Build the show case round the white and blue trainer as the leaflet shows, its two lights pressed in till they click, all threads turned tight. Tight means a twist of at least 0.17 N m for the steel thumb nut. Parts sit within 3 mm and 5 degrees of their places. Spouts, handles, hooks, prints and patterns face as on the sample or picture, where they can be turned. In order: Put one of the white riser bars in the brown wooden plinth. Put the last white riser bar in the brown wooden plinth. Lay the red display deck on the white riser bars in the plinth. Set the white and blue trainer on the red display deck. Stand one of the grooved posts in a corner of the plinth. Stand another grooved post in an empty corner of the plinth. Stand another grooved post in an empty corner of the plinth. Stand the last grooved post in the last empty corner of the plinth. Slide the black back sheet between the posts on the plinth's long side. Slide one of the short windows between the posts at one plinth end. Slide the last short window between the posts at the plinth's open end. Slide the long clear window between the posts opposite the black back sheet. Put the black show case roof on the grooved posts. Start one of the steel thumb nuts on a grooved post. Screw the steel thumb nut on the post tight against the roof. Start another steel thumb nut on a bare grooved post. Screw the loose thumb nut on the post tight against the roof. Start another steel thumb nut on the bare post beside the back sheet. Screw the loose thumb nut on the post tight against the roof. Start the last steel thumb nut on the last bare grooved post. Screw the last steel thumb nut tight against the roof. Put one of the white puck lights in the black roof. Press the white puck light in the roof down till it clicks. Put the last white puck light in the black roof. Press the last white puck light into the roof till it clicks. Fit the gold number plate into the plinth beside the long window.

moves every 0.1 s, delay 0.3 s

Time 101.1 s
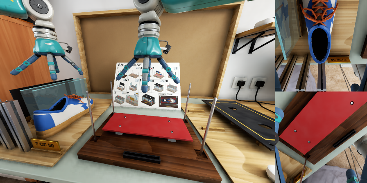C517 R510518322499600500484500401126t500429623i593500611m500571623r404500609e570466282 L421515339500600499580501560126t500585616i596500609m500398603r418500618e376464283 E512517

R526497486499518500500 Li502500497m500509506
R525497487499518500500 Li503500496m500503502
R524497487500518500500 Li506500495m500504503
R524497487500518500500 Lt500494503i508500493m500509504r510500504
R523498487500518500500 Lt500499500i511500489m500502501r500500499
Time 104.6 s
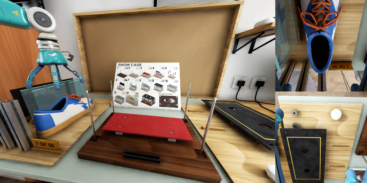C517 R596503278499600500439500579126t500429623i596500608m500571623r404500609e641453222 L421523340500600500579500561126t500583617i583500617m500418617r418500617e375466284 E512517

hold
L500509499500500501500
L499521499
R499499500 L499530500
L500535500
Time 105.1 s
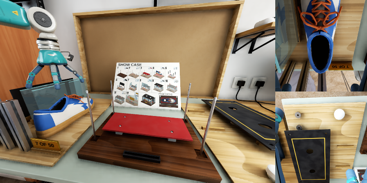C517 R598503277500600500442500581126t500429623i596500608m500571623r404500609e641451220 L421523340500600499579500561126t500583617i583500617m500418617r418500617e375466284 E512517

L500539500
L500539499
L500534499
L499525499
L500520499
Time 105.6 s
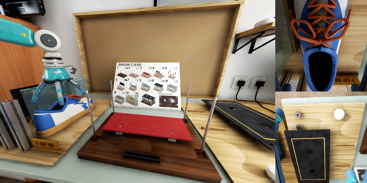C517 R598503277500600500442500581126t500429623i596500608m500571623r404500609e641452220 L420540340499600499579501561126t500583617i583500617m500418617r418500617e376473285 E512517

L500515500
L500508500
hold
hold
R500499499 Lt500496502i496500502m500503502r503500502
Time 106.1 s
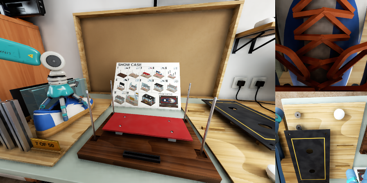C517 R598503277500600500442500581126t500429623i596500608m500571623r404500609e641452220 L420555340499600499579501561126t500583617i583500617m500418617r418500617e377480287 E512517

Lt500495503i495500503m500504503r504500503
hold
Lt500497502i497500502m500505503r505500503
Lt500498502i497500502m500506503r506500503
Lt500497502i496500502m500506503r506500503
Lt500497502i496500502m500505502r505500502
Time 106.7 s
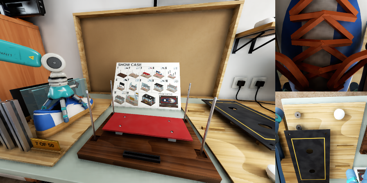C517 R598503277500600500442500581126t500429623i596500608m500571623r404500609e641452220 L420556340499600499579501561126t500578620i579500619m500421620r421500619e377480287 E512517

Lt500496502i496500502m500504501r504500501
Lt500496501m500499499r506500500
L500499499t500496501i495500501m500497499r506500500
Lt500497500i494500500r505500500
Lt500496500i494500500r505500500
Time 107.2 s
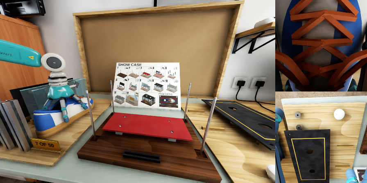C517 R598503277500600500442500581126t500429623i596500608m500571623r404500609e641452220 L420556340499600499579501561126t500573623i573500622m500428623r429500623e377480287 E512517

Lt500496500i501500501m500499500r505500500
Lt500501500i501500501r505500500
Lr505500500
Lr505500500
Lr505500500
Lr505500500
Lt500494502i492500503m500510504r508500501
Lt500484503i476500505m500525507r522500500
Lt500474503i461500504m500539506r535500496
Lt500473502i459500502m500536503r539500494
